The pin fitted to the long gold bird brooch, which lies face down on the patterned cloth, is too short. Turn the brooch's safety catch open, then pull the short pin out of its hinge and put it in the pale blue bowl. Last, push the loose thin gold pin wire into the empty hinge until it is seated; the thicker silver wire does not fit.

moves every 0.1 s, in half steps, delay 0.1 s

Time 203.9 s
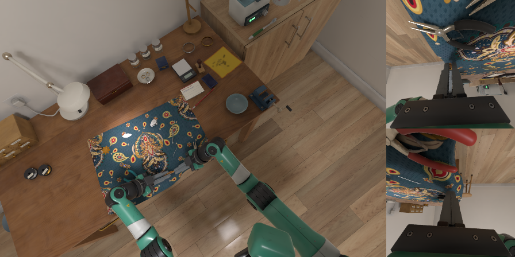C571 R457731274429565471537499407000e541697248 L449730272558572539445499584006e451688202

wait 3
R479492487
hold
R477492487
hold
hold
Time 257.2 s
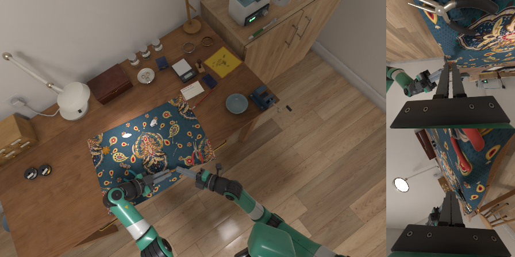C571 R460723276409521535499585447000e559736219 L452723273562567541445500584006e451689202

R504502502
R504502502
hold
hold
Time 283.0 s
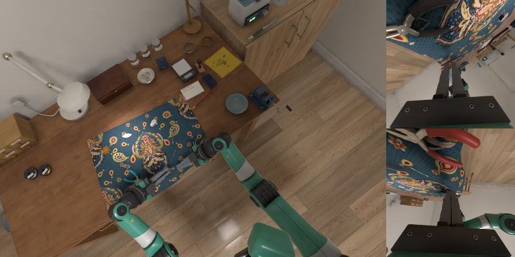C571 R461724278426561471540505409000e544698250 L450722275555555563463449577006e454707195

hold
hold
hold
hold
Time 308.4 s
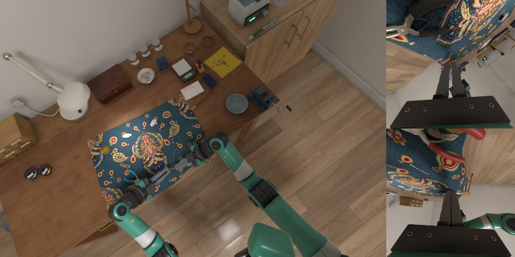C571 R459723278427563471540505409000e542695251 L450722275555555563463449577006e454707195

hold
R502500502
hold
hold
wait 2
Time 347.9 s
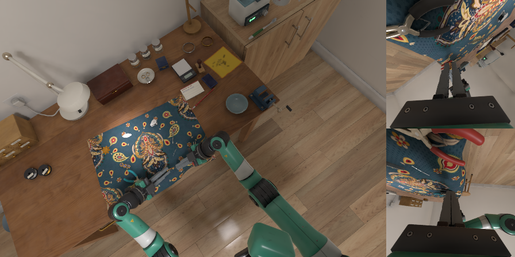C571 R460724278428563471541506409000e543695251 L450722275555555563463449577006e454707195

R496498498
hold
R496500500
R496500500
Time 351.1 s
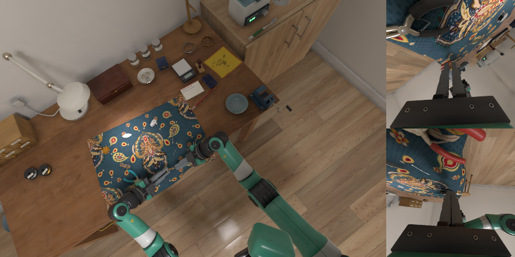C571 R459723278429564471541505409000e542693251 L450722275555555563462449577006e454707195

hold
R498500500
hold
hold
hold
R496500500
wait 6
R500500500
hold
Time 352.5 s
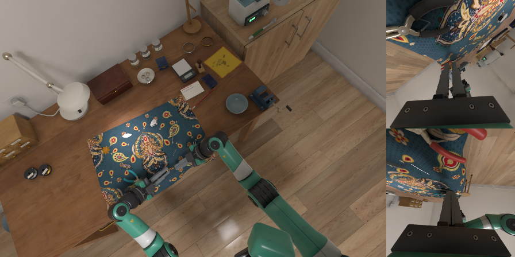C571 R459723278428564471541505409000e542693251 L450722275555555563462449577006e454707195

hold
R500500502
R502500502
hold
R502500502
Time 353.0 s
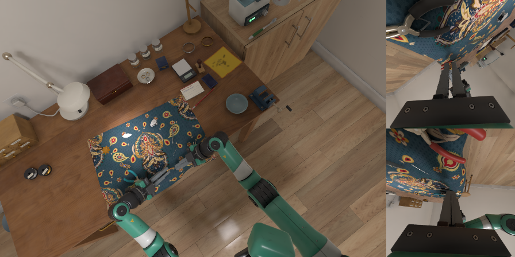C571 R459723278428564471541506409000e542694251 L450722275555555563463449577006e454707195

R502502502
R502502504
hold
hold
R502500502
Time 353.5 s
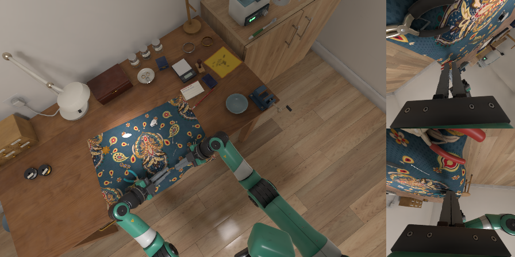C571 R460724278428564471541506409000e542694251 L451723276555555563463449577006e454707195

R502500502
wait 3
R504500504
hold
R504502504
R504502504
R506502504
hold
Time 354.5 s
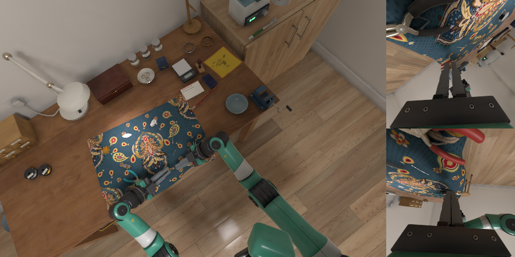C571 R460724278428563471541506409000e542694251 L451723276555555563463449577006e454707195

R506502506
hold
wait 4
R502500502
R500500502
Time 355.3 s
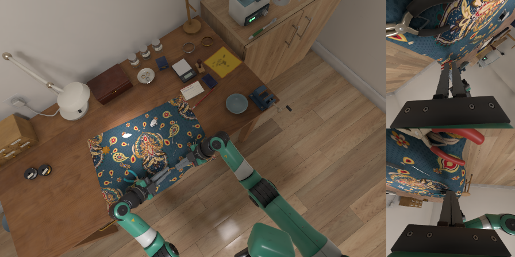C571 R460724278428563471541506409000e542694251 L451723276555555563463449577006e454707195

R496498500
R494498500
R496498500
hold
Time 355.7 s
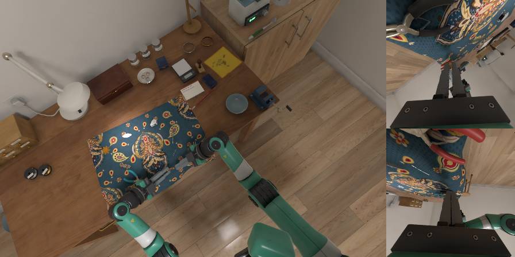C571 R460724278428564471541505409000e542694251 L451723276555555563463449577006e454707195

hold
R498500500500500500512
hold
hold
R500500500
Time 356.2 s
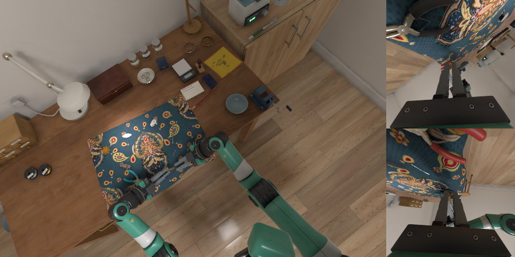C571 R459723278428564471541506409012e542693251 L451723275555555563463449577006e454707195

hold
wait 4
R502502500
R506502502
R510502505
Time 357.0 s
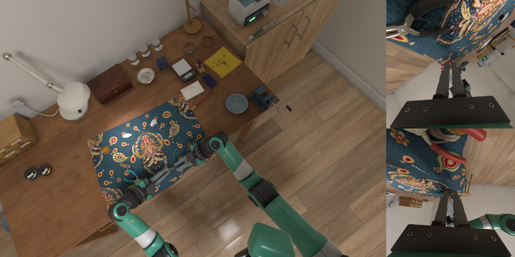C571 R459723278428564471541506409012e542693251 L451722275555555563463449577006e454707195

R517502509
R525500511
R531500514
R531498514
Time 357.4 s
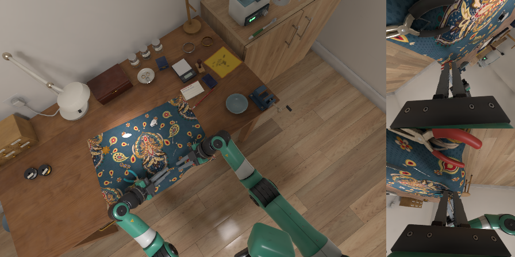C571 R462724279428564471541506409012e543695251 L450722275555555563463449577006e454707195

R529496512
R521496509
R514496507
hold
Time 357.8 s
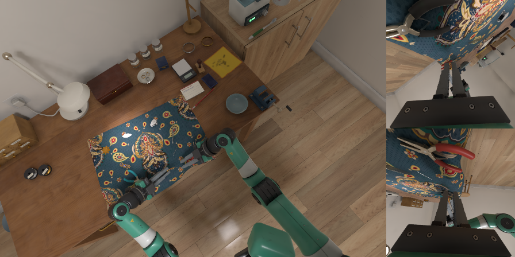C571 R466723281428564472541506409012e546696252 L451722275555555563463449577006e454707195

hold
hold
hold
R508494504500504500500 L504502504496498498500
R514490505500510500503 L508502506490496495500
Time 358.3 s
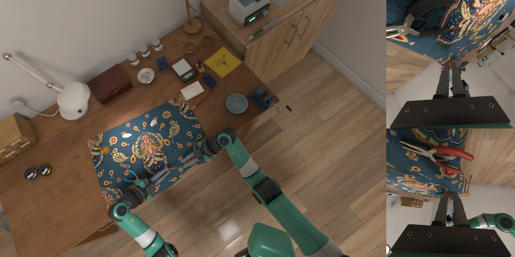C571 R467723281428564471541505409012e546697253 L451722275555555563463449577006e454707195

R525484509500514500500 L515504509483492491500
R533480512498518500500 L517504513479490489500
R539476514498522498500 L521508515475488487500
R543472516498526498505 L523510517471486486500
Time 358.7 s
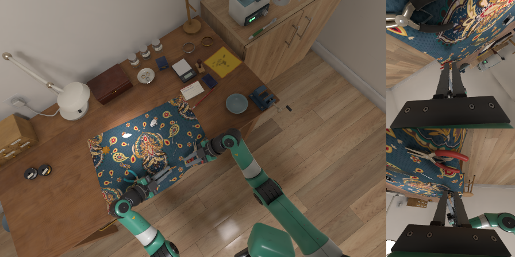C571 R471721283426564477534505406015e548701252 L453723277555557560458457580006e455706196

R547472515496528498500 L527514518469484484500
R549472517496530500500 L527516518467484484500
R551474519496530500500 L527520518467484482500
R551476517496532500505 L527522518469484482500
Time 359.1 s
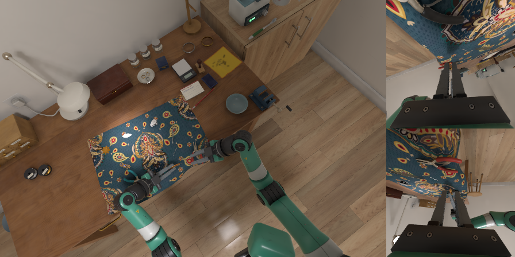C571 R478716285424564487520504402020e552707251 L457725279556562555448474582006e456703200

R551478517496532500500 L523522517471484484500
R549480515498532500500 L523522515473486486500
R547484515498530498500 L519520513477488487500
R543486514498528498504 L517516511481490491500
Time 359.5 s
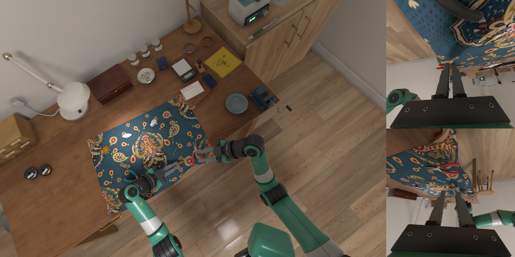C571 R486713288423564499503502400025e556712250 L460729282557565549440492580006e458699203

R539490514496526498500 L510512507488494495500
R535492510496524500500
R531496508498520500500
R524498507498516500500
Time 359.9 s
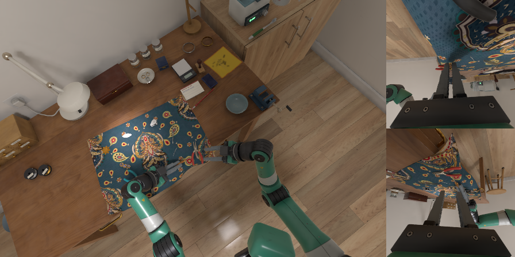C571 R492711290424564509488500401029e558714249 L462730283558567547438499578006e459696205

R516498503500512500500
hold
hold
R500500500
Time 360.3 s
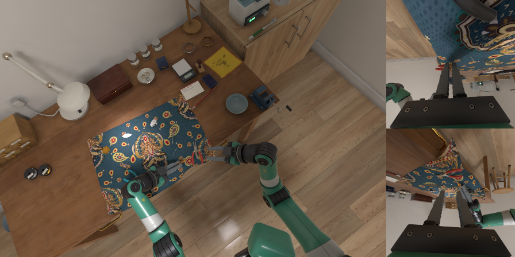C571 R494711290425564514482500402029e560716248 L462731283558567547438500578006e459696205

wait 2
L498504500
L498508502
L498512502
L498512502
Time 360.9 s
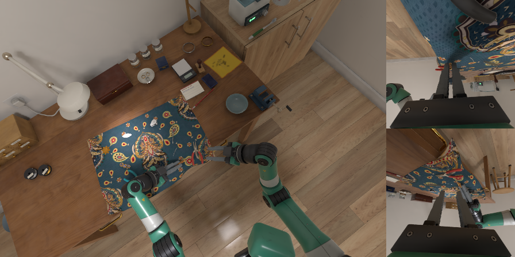C571 R494711290425564514482500402029e560716248 L462731283558567547438499578006e459696205

L500510502
hold
L500504502
hold
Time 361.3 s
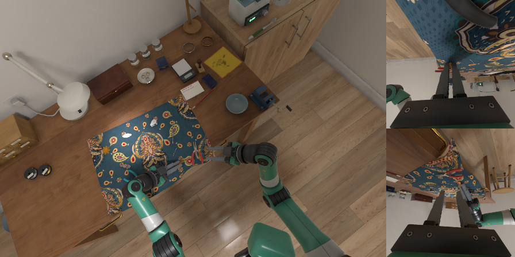C571 R494711290425564514482500402029e560716248 L462733284558567547438499578006e459696205

hold
hold
L498500500500500500506
hold
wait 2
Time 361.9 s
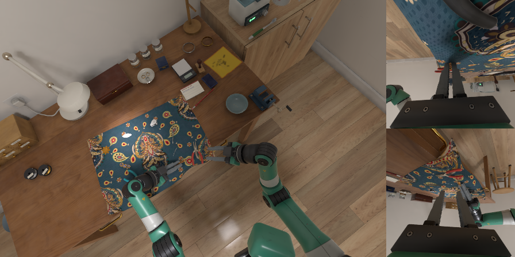C571 R494711290425564514482500402029e560716248 L462733284558567547438500578010e459695206

L500500500500500500508
hold
L502500500500500500510
hold
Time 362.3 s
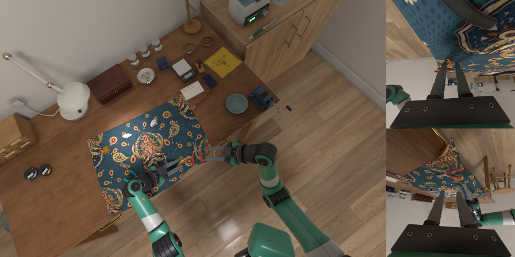C571 R494711290425564514482500402029e560716248 L462733284558567547438499578020e459695206

L500500500500500500510
hold
L500498500500500500504
hold
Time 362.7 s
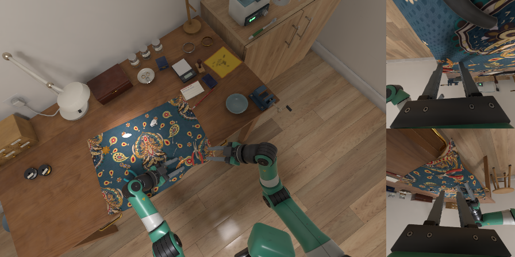C571 R494711290425564514482500402029e560716248 L462733284558567547438499578040e459695206

hold
hold
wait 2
L496482498500498500500
L492466496500496498497
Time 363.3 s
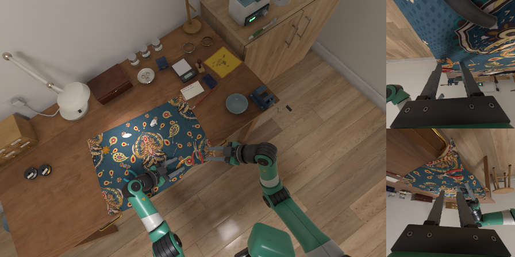C571 R494711290425564514482500402029e560716248 L462733284558567547438499578044e459695206

L484458497500488498500
L478460499500478498500
L470466504500466500496
L466470506500458498492
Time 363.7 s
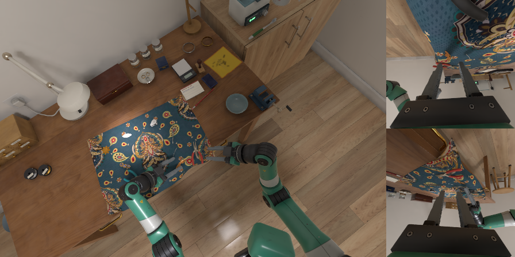C571 R494711290425564514482500402029e560716248 L459727284555567551432500573037e458696205

L464474506502454498500
L462474508502452498495
L459476512502452498500
L453478521502450498495
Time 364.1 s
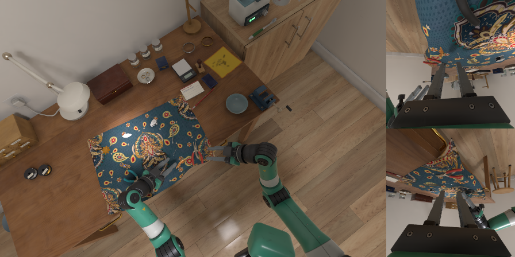C571 R494711290425564514482500402029e560716248 L454723285541566562416500555028e459704202

L444482533502450500500
L435488546504450500496
L431490552504452500500
L429490554504454500497
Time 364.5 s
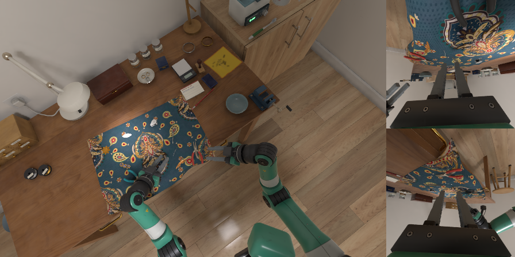C571 R494711290425564514482500402029e560716248 L445720290524565572405500531019e461706201

L437492548502460500500
L444494541502466500500
L458496533500474502500
L469496524500480502500
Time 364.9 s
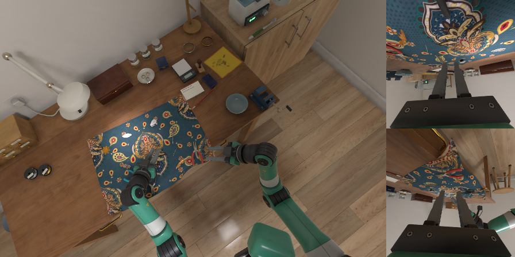C571 R494711290425564514482500402029e560716248 L436719297509564576401501511016e461702204

L479498517500486502500
L487498511500490500497
L492498506500494500497
L496500502500496500497
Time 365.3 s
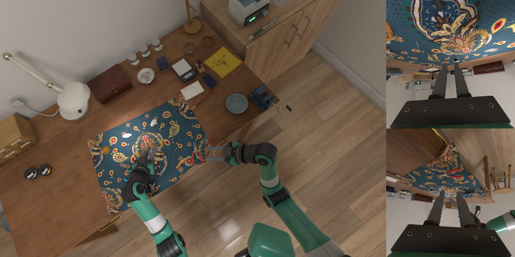C571 R494711290425564514482500402029e560716248 L432718300502564576400500503016e461699205

L498500500500498500497
L500500500500500500497
L500500500500500500497
hold
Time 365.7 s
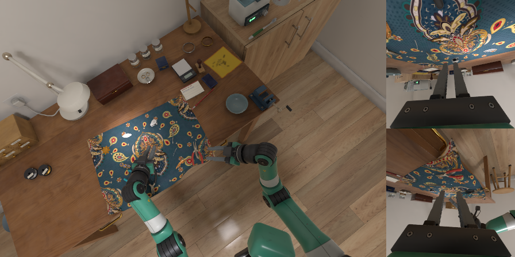C571 R494711290425564514482500402029e560716248 L432718300502565576400500502013e461699205

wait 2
L498502500
L498500498 B500500499
L494500496 B500500498
L494500494500498500500 B500500497
L489500491 B500500496
L487500489500496500500 B500500494
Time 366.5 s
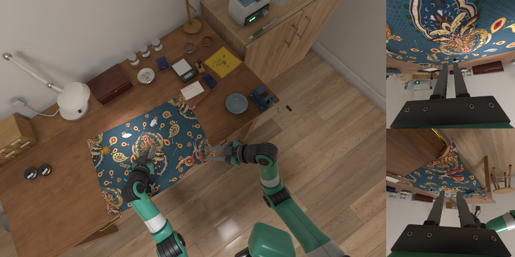C571 R495711291425564515481500402029e560716248 L432718300502564576400500502013e461699206

L485500487 B500500493
L483500485500496500500 B500500492
L481500483500496500500 B500500491
L477500479500494500500 B500500490
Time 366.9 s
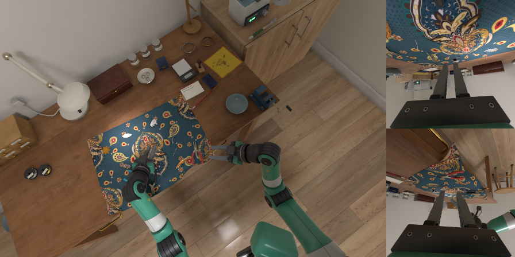C571 R498711292425564516479500402029e562716248 L433718301502564576400500503013e461700206

L475500477500494500500 B500500489
L470500474500494500500 B500500488
L470502472500494500500 B500500487
L468500472500492500500 B500500486
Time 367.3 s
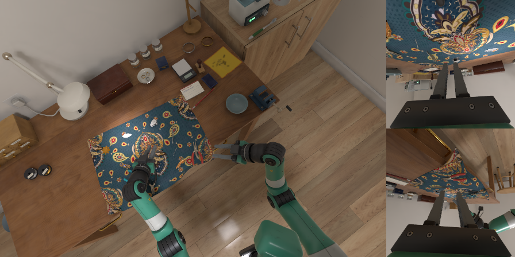C571 R502711293426564519476500403029e564716247 L433718301502564576400500503013e461702207

L464500470500492500500 B500500485
L462500466500492500500 B500500485
L460500464500492500500 B500500484
L458500462500490500500 B500500483
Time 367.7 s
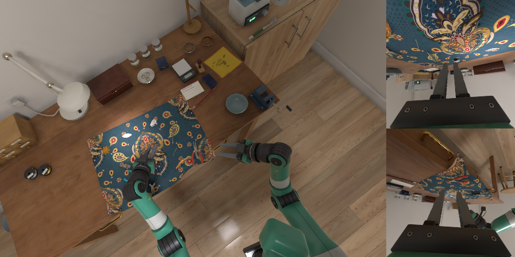C571 R507711295426564522472500404029e567716246 L433718301502564576400500503013e461704208

L458500460500490500500 B500500481
L455500459500490500500 B500500480
L453500457500490500500 B500500480
L451500457500488500500 B500500480
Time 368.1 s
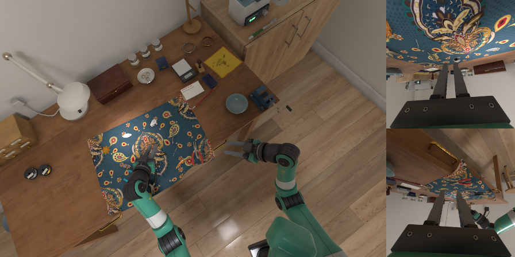C571 R514711297428564526466500406029e571716245 L434718302503564577400500504013e460707209

L449500455500488500500 B500500479
L447500453500488500500 B500500478
L445500451500488500500 B500500477
L445500449500488500500 B500500477
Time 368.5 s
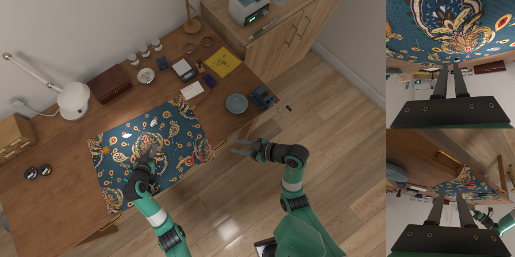C571 R522711298429564530461500408029e576716243 L434718302503564577400500504013e460709211

L443500449500486500500 B500500477
L443500447500486500500 B500500476
L441500447500486500500 B500500475
L441502445500486500500 B500500475
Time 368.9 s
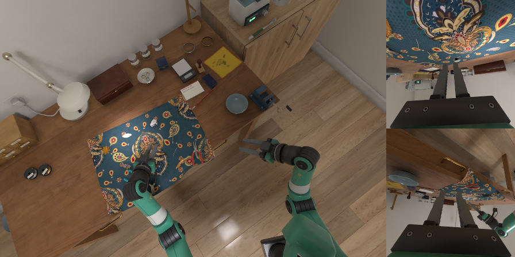C571 R531711299432564535454500411029e581716241 L434718302503564577400500503013e459712213

L439502446500486500500 B500500475
L439500446500486500500 B500500475
L439500444500486500500 B500500474
L439500444500486500500 B500500474
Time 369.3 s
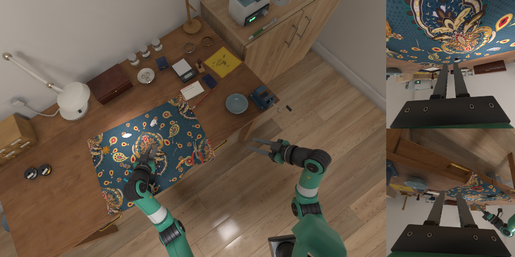C571 R541711300435564540448500415029e586716238 L434718302503564577400500503013e459714214

L439500444500486500500 B500500474
L437500444498486500500 B500500474
L436500442498486500500 B500500474
L437500444500486500500 B500500474
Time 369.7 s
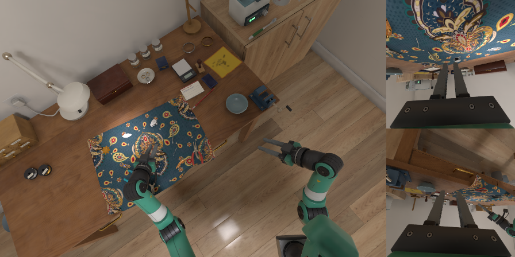C571 R551711300438564545441500419029e591716234 L434718302503564577400500504013e459716216

L437500444500486500500 B500500474
L437500444500486500500 B500500474
L439500444500486500500 B500500475
L439500444500486500500 B500500475
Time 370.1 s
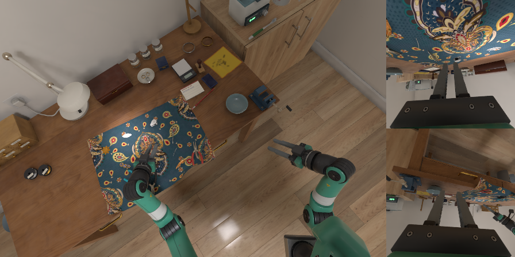C571 R560711299441564550435500424029e596716231 L434718302503564577400500504013e458718218

L439500446500486500500 B500500475
L439500446500486500500 B500500475
L441502445500486500500 B500500476
L441502447500486500500 B500500476
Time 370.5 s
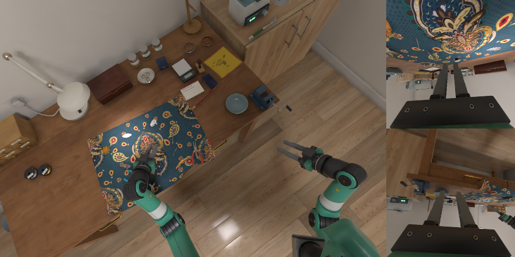C571 R570711297445564554430500429029e600716227 L434718302503564577400500504013e458719220

L443500447500488500500 B500500476
L445500449500488500500 B500500477
L445500451498488500500 B500500478
L445500451498488500500 B500500478
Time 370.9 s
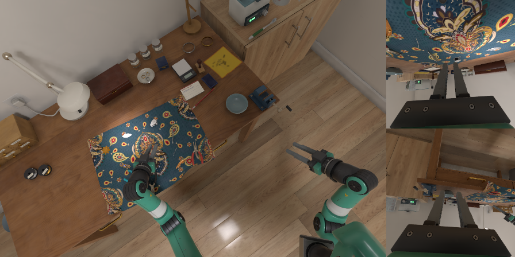C571 R578711295449564557425500434029e604716223 L434718302503564577400500504013e458721222

L447500453500488500500 B500500479
L449500455500488500500 B500500479
L451500457500488500500 B500500480
L453500459500488500500 B500500481
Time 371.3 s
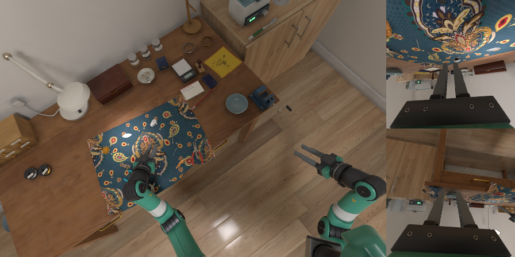C571 R586711293453564561421500438029e607716219 L434718302503564577400500504013e458722223

L456500461500490500500 B500500482
L456500461500490502500 B500500483
L458500462500490502500 B500500483
L462500464500492500500 B500500484
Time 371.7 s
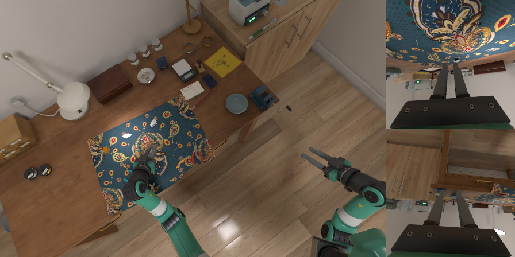C571 R592711291456564563418500442029e609716215 L433718301502564577400500503013e458723224

L464500466500492500500 B500500485
L466500470500492500500 B500500487
L466500472500492500500 B500500487
L468500474 B500500488
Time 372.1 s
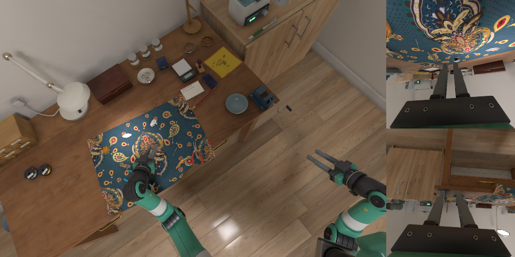C571 R597711288459564565416500446029e611716212 L433718301502564577400500503013e458723225

L473500476500494500500 B500500489
L475500477500494500500 B500500491
L477500479 B500500491
L481500483498496500500 B500500492
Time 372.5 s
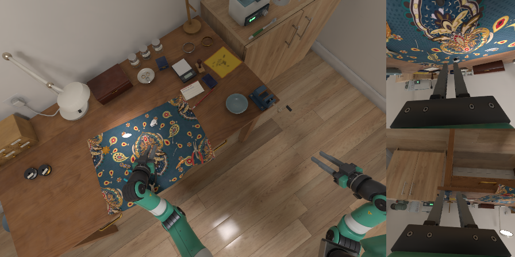C571 R601711287461564566414500449029e613716210 L433718301502564577400500503013e458723226

L483500485498496500500 B500500493
L485500487 B500500495
L487500491500496500500 B500500496
L492500492 B500500497
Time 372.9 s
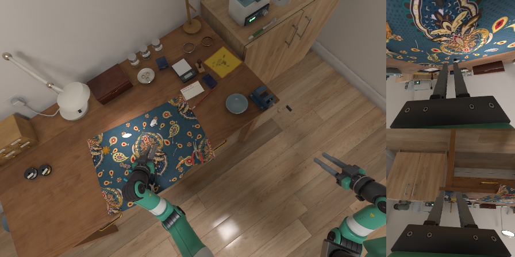C571 R603711286462564567413500450029e613716209 L432718301502565576400500503013e458723226

L494500494
hold
hold
hold
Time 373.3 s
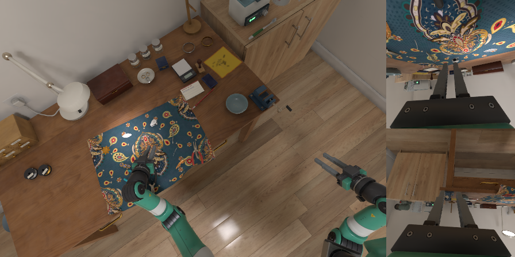C571 R604711285462564567413500451029e614716208 L432718300502564576400500502013e458724226

hold
L483514517500492500500
L464528534502486500500
L445542555502478500500
L434550564502474500500
